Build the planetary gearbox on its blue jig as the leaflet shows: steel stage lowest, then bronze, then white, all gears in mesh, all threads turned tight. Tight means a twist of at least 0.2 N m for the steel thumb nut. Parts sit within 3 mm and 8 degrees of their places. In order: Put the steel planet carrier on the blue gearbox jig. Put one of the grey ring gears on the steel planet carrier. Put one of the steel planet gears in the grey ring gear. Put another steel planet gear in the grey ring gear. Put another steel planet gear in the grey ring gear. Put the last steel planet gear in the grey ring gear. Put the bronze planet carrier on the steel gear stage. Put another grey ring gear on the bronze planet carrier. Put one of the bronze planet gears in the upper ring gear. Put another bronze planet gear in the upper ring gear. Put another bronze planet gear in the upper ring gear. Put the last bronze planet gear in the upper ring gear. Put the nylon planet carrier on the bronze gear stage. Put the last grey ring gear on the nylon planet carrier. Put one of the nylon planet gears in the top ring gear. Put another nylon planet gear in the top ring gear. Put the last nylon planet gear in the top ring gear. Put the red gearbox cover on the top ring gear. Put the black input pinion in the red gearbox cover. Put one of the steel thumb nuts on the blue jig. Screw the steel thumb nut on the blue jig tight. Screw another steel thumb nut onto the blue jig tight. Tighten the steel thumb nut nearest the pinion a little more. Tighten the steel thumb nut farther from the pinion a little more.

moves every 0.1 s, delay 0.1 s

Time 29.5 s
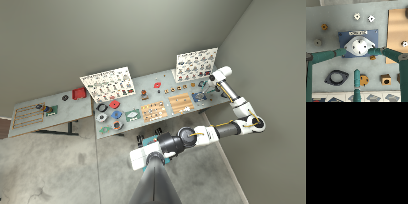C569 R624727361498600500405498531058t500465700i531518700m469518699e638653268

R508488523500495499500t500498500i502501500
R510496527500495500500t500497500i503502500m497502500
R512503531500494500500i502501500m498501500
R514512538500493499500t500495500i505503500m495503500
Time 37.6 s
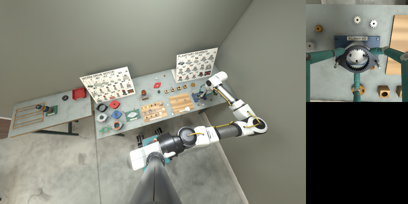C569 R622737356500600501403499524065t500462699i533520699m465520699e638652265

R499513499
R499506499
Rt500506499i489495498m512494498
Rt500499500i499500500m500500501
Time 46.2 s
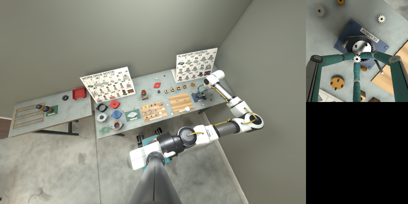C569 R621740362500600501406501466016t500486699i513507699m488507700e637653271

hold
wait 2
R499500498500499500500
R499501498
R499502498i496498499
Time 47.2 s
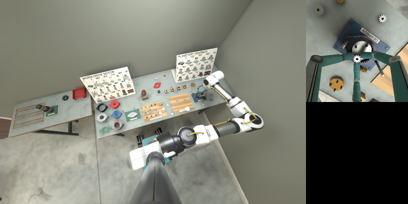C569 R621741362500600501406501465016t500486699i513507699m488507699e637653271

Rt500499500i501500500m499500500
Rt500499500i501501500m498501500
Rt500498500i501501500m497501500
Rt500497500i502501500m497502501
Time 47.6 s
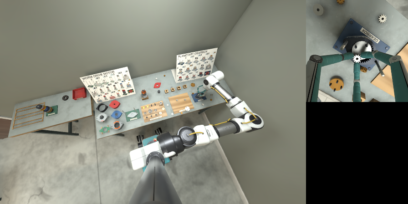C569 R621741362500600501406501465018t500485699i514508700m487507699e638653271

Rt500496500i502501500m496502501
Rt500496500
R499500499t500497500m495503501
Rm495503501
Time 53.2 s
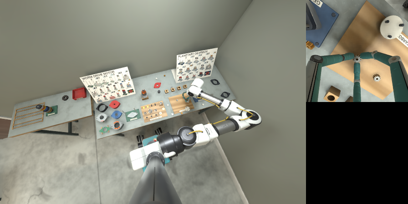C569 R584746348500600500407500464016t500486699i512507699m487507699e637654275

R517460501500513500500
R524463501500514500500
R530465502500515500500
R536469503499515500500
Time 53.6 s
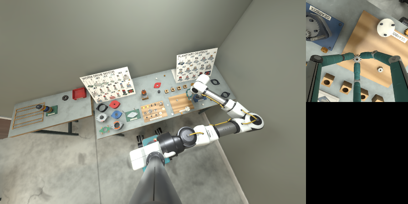C569 R590734349500600501403500478016t500486699i513507699m487508699e638653271

R541473504499516500500
R544477504500516500500
R546482504500516500500e502501487
R544487504500514500500
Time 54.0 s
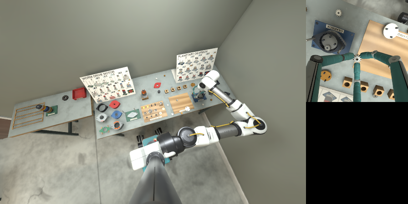C569 R603726350499600500400499495016t500486699i513507699m487508699e639652266

R541493503500513499500
R536501503500512499500
R531507502500511499500
R526515502501510499500
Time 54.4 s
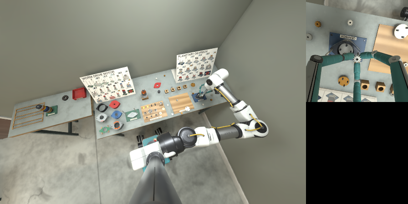C569 R616724352499600500400499510016t500486699i513507699m487508699e639652262

R521522502501508499500
R515528501
R510532500
R505530499
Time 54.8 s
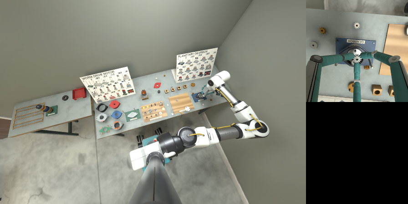C569 R622732353500600500402500518016t500486699i513507699m487508699e639652261

R501524498
R500514499
hold
R499501499
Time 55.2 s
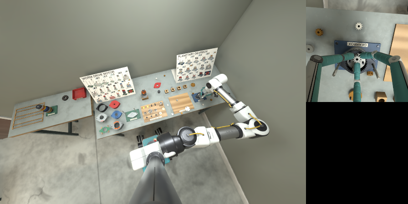C569 R623740353500600501402500518016t500486699i513507699m487508699e639651262

hold
R499499498500500501500
hold
hold
R499498499
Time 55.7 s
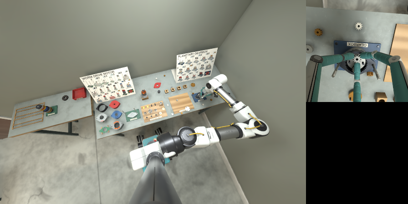C569 R623740353500600501402500518016t500486699i513507699m487508699e639651262

R499499499
R499500500500502499500i496496499m503496499
R499501500
R499502499
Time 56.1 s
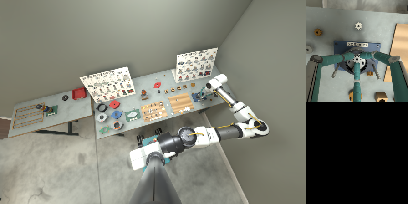C569 R623740353500600500402500519016t500486699i513507699m487507699e639651262

R499502499
hold
Rt500502499i498498499m502499499
Rt500501500i500500501m500501500
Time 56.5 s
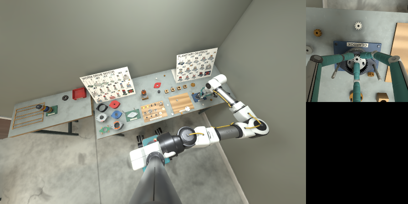C569 R623741353500600500402500520016t500486699i512507699m487507699e639651263

Rt500499500i501501500m499501500
Rt500498500i502501500m498501500
Rt500498500i503502500m498501500
Rt500497500i504502501m498501500
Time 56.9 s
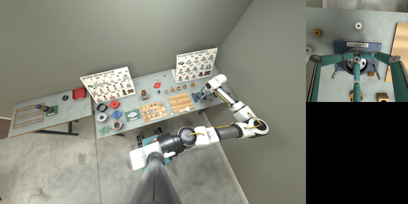C569 R623741353500600500402500520019t500484699i513507699m485508700e639651263

Rt500496500i504502501
Ri504502501
Rt500498500i504503501
Ri504503501
Rt500501500i504503501
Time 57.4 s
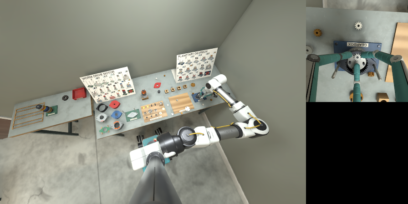C569 R623741353500600500402500520024t500480699i516509699m484509700e639651263

Ri504502501
hold
Ri504502502
R499499498
R499493498e500503500
R499485498e500503499
R499471499e501504496
R499460499i498499499
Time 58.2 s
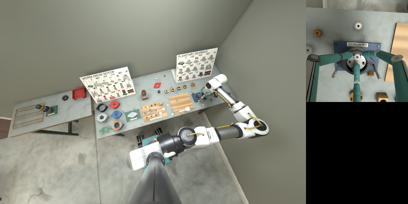C569 R623740353500600500402500520027t500481699i519511701m484509700e639652262

R499453499
R499453498t500499500
R499460498m500501500
R499469499i499500500
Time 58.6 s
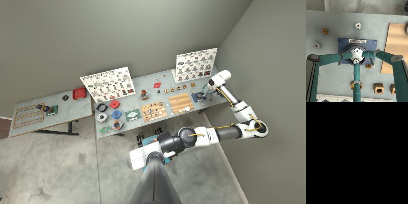C569 R623728353500600501402500520026t500481699i518510700m484509700e639653262

R499481499
R499490499
hold
hold
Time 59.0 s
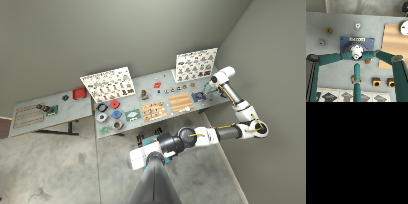C569 R623720353500600500402500520026t500480699i517510700m484510700e639653262

hold
hold
B498502500
B491510500
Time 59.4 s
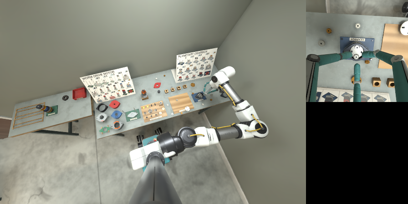C569 R623720353500600500402500520026t500480699i517510700m484510700e639653262

B481521500
R497495496500500500500 B471531500
B464539500
B459544500
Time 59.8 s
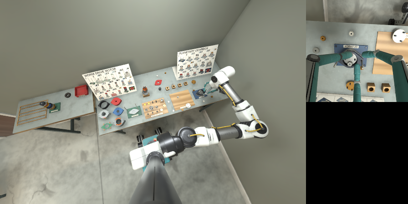C570 R620720352500600500402500520026t500480699i517510700m484510700e637652263

R497498498 B457546499
B458544499
B462540500
B469533500
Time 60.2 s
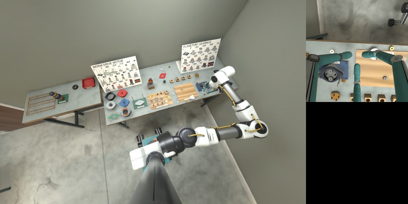C569 R622719353500600500402500520026t500480699i517510700m484510700e641653265

B477524500
B487513500
hold
hold
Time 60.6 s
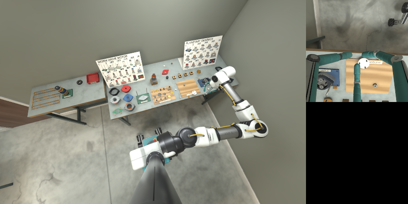C569 R625719355500600500402500520026t500480699i517510700m484510700e642653264

hold
hold
hold
hold
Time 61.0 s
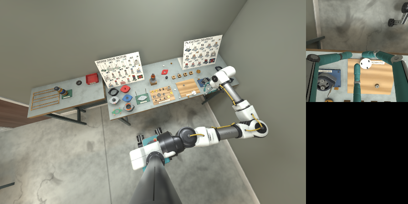C569 R623720353499600500402500520026t500480699i517510700m484510700e639653262

hold
hold
hold
hold
R493502505500498500500
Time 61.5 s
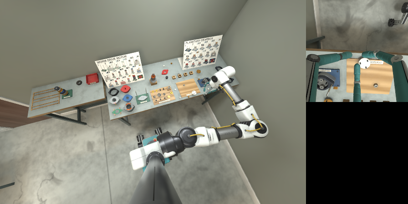C569 R623720353500600500402500520026t500480699i517510700m484510700e639653262

R485507513500496500500m499500500
R474514525500493500500
R465519535500491500500
R458523542500489500500
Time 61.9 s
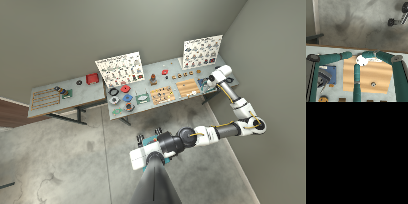C569 R618723358500600500401500515026t500480699i517510700m483510700e638653266

R454525546501489500500t500499501i501500500
R452526547501488500500
R452526547501488500500t500499500
R452526546501487500500
